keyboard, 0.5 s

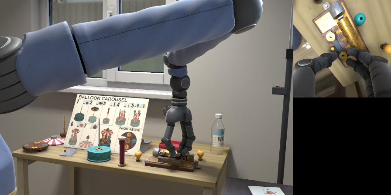R 127 376 1250, 0 100 1, 82 0 58, 22, tips 0 -23 177, 15 21 178, -15 21 178. Camera 446, 0 14 99, 100 -2 0

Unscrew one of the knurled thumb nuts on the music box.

> x11 thumb 0 5 0 index 0 -5 0 middle 0 -5 0
